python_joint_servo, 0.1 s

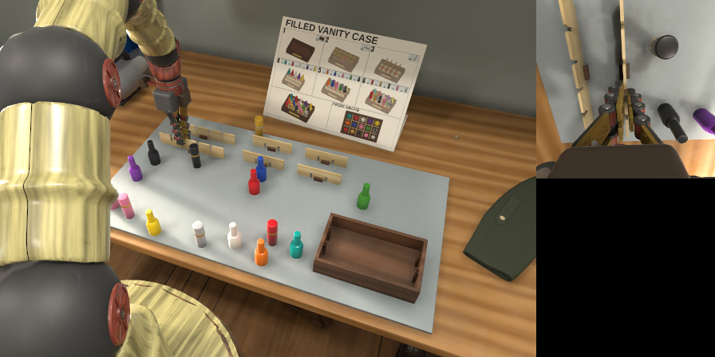R joints -31 57 20 59 0 44 115, 665 390 54, 1 0 -100, -99 -11 -1, 3. Torso joints 316. Base. Camera -22 -247 820, 61 32 -72, 45 -89 -1
arm.servo_j([-0.550, 0.992, 0.341, 1.027, 0.000, 0.767, 2.014])
arm.gripper.move(0.003)
torso.move(0.316)
base.move(0.000, 0.000, 0.000)

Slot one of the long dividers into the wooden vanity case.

arm.servo_j([-0.548, 0.945, 0.336, 1.051, 0.001, 0.796, 2.012])
arm.gripper.move(0.000)
